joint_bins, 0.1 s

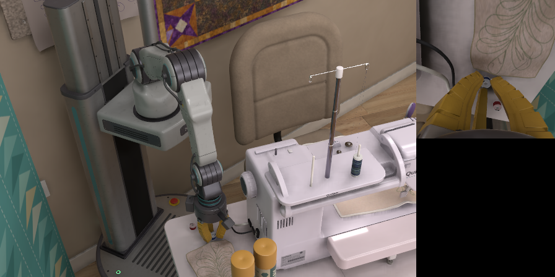R joints 38 59 107 14 155, 381 -247 11, 0 0 -100, -22 -98 0, 16. Torso joints 504. Camera 890 -1065 1144, -41 66 -63, 88 48 -6

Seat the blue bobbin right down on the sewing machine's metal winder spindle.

128 124 131 128 128 11 128
